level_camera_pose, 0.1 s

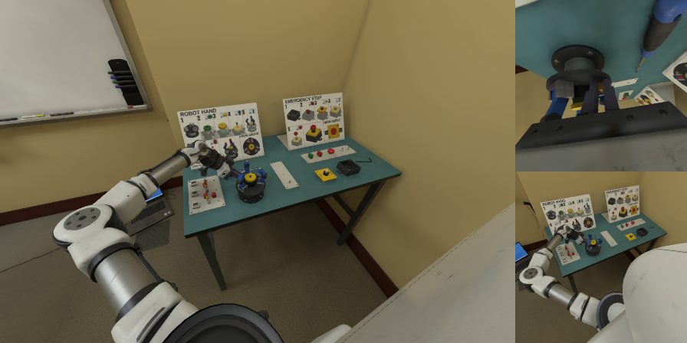R -79 519 573, 63 75 21, -32 1 95, 11. Base. Head -26 41. Camera 1451, 0 65 76, 100 0 0
R480630393563575521468501595011 B500500500 E500500

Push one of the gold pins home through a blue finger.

R481630394563575521468500595000 E501500
